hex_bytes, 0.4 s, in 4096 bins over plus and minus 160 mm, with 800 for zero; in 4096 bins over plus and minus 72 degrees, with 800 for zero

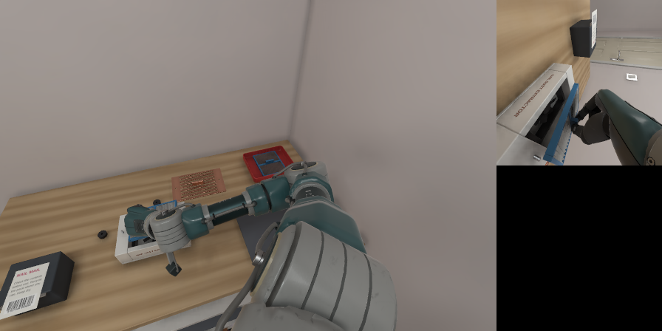R -286 578 380, -11 62 78, -98 5 -18, 0, tips 16 37 124, 16 53 126, 7 45 63, -10 43 56, -22 42 51. Base. Head -64 44. Camera 692, 0 69 72, 100 0 0

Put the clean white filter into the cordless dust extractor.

87F8708627F18067F2FFF800800800800800800800800800800800800800800800800800800800800
